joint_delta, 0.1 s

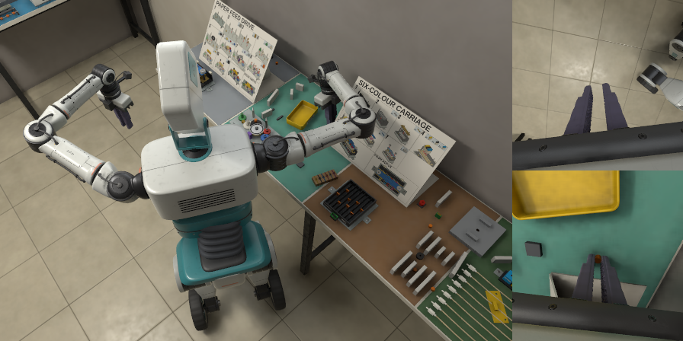R joints 93 86 -98 91 -94 95 -21, 348 -561 816, -17 -9 -98, 45 -89 0, 11. L joints 116 49 -108 98 107 -90 2, 470 260 937, 0 0 -100, -69 -72 0, 19. Torso joints 273. Base. Camera -719 -53 2150, 56 -9 -82, -23 -97 -6

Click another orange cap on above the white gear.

R506501507502500512499489 B500500500
